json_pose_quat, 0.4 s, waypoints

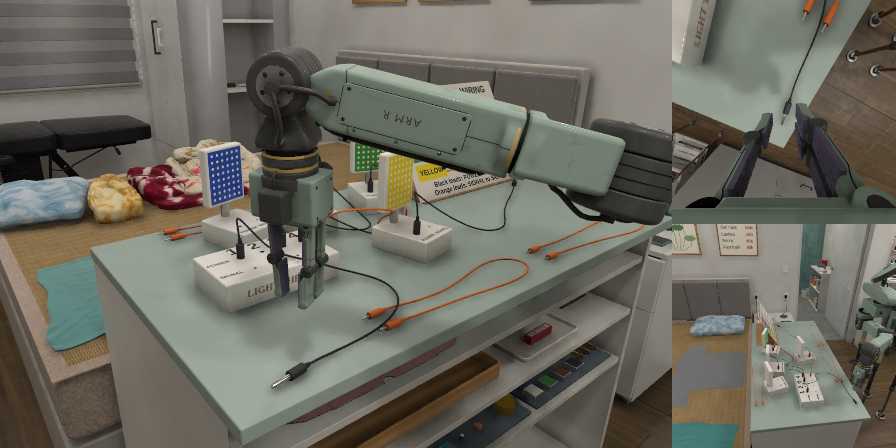R 546 581 965, 2 -3 -100, -89 -45 0, 29. Base. Camera 51 897 1272, 74 -57 -36, -61 -80 1
{"arm": {"position": [0.546, 0.581, 0.965], "rotation": [0.009, 0.850, -0.526, 0.017], "gripper": 0.029}, "base": [0.000, 0.000, 0.000]}

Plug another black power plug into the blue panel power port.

{"arm": {"position": [0.532, 0.598, 0.929], "rotation": [-0.024, 0.765, -0.642, -0.029]}}
